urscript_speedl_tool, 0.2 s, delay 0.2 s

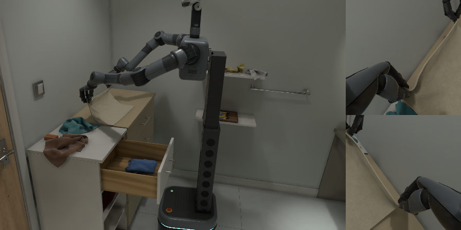R -482 639 2100, -7 100 -2, -98 -8 -20, 0, tips 17 46 123, 24 54 125, 6 48 125, -13 47 121. L -547 637 1742, -7 100 5, 84 9 -53, 0, tips 16 -36 124, 24 -51 125, 6 -50 125, -13 -47 121. Base. Camera 1735, 2 38 92, 100 -5 0

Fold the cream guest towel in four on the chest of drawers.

speedl(in_tool([0.000, 0.000, 0.000, 0.00, 0.00, 0.00]), a=5) # right
rq_move(255) # right
set_thumb([0.000, 0.000, 0.000]) # right
set_index([0.000, 0.000, 0.000]) # right
set_middle([0.000, 0.000, 0.000]) # right
set_ring([0.000, 0.000, 0.000]) # right
speedl(in_tool([0.000, 0.000, 0.000, 0.00, 0.00, 0.00]), a=5) # left
rq_move(255) # left
set_thumb([0.000, 0.000, 0.000]) # left
set_index([0.000, 0.000, 0.000]) # left
set_middle([0.000, 0.000, 0.000]) # left
set_ring([0.000, 0.000, 0.000]) # left
set_base([0.000, 0.000, 0.00])
